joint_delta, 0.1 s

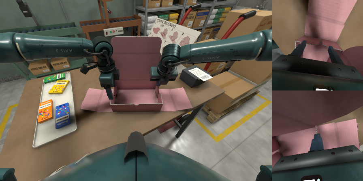R joints 108 32 -115 105 -101 65 -104, 512 -117 87, 37 1 -93, 1 -100 0, 0. L joints 103 32 -106 99 -80 80 -25, 458 116 90, -1 0 -100, 100 1 -1, 75. Torso joints 320. Base. Head 0 46. Camera 108 0 450, 70 0 -72, 0 -100 0

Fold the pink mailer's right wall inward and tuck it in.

R488496493493500494497500 L492492498478494495487499 T499 B500500500
